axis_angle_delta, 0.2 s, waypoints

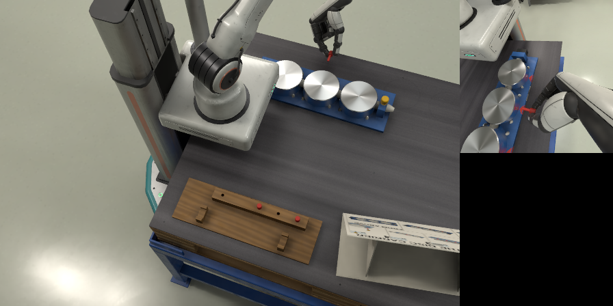R 306 351 225, 39 -59 -70, -87 2 -50, 2, tips 22 49 176, 23 80 178, 10 64 90, -15 61 80, -31 59 73. Base. Camera 505 -752 1748, -23 38 -90, 93 36 -9

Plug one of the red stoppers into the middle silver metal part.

position: 0.0 -0.5 -2.0; rotation: 1.00 -0.04 0.06 0.4; gripper: 0.0; thumb: 0.1 1.2 -0.4; index: 0.2 -1.1 -0.3; middle: 0.0 0.0 -0.1; ring: 0.0 0.0 -0.1; little: 0.0 0.0 -0.1
base: 0.0 0.0 0.0
